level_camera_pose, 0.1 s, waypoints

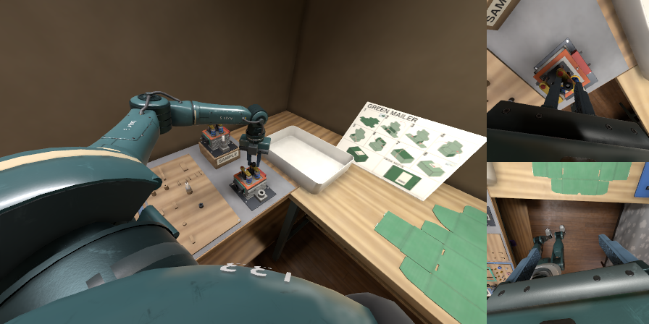R 452 91 -8, 0 100 0, 79 0 -62, 110. L 43 453 497, 0 100 0, 97 0 -26, 25. Base. Head 38 42. Camera 584, 0 67 74, 100 0 0
R613523248500600500579500438110 L511613374500600500597500474025 B500500500 E500500

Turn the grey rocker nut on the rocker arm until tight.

L511613374500600500600500505009 B499500500 E499500
